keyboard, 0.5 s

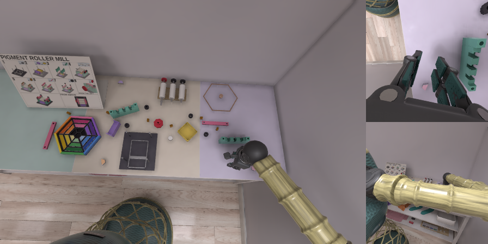R 292 887 136, -1 100 0, 36 0 93, 32. Base. Camera 1000, 5 93 35, 100 -5 0

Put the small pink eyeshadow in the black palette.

> d101 f24 s14 e2
